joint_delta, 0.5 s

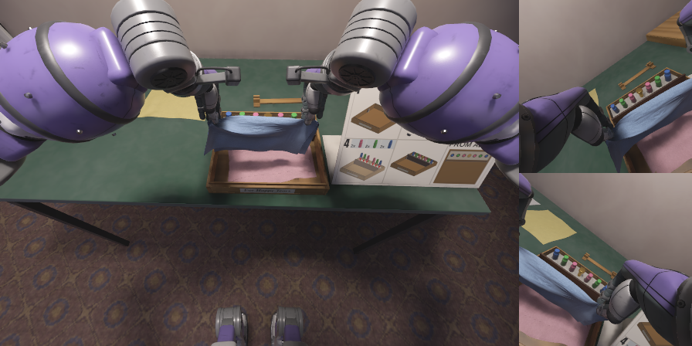R joints 90 42 -62 123 43 -95 66, 502 -108 985, 0 0 -100, 100 2 0, 0, tips 16 33 124, 22 46 124, 5 46 125, -12 47 122. L joints 92 41 -64 123 43 -96 69, 500 99 985, 1 0 -100, -100 -1 -1, 0, tips 17 -38 124, 21 -50 125, 3 -46 125, -12 -47 122. Torso joints 428. Base. Head 0 58. Camera 157 0 1295, 53 0 -85, 0 -100 0

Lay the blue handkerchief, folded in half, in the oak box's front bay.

R441549489581457500550500t502527489i497485493m500492496r500500500 L454496469555445493541500t502472487i498518492m502507496r500500500 B500500500
